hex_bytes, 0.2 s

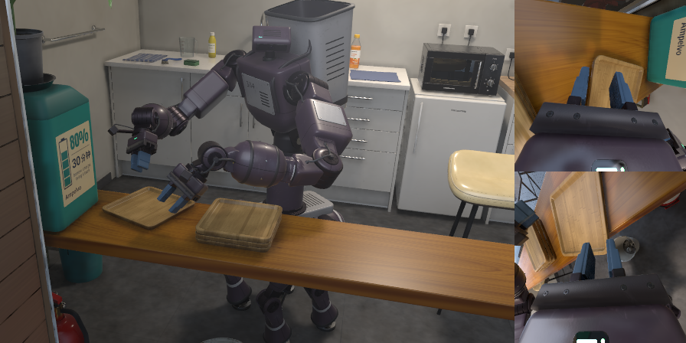R -349 595 1468, 2 69 -72, -73 51 47, 22. L -217 600 1220, -65 71 -28, -73 -49 47, 35. Camera 1574, 1 38 93, 100 -4 0

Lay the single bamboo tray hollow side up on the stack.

7E3828981800800800C467ED7EE953800800800C04
